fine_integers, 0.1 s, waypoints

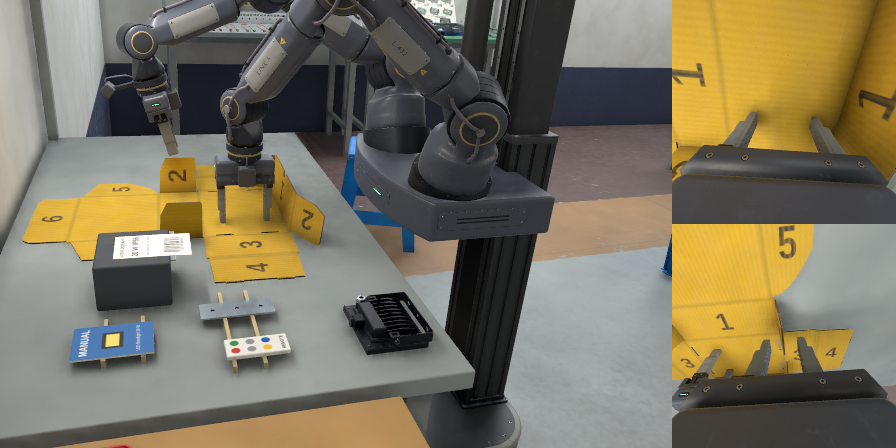R 581 -131 105, -25 0 -97, -3 -100 0, 38. L 453 52 15, 0 0 -100, -100 3 0, 76. Base. Camera 622 1189 523, -28 -87 -41, -96 28 6
58085,-13131,10509,-31148,405,3972,3764,45287,5184,1477,-21933,22491,6,7558,0,0,0

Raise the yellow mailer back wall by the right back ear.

58290,-12938,10464,-31160,440,3895,3764,45190,5239,262,-21946,22519,-26,7626,7,-17,0
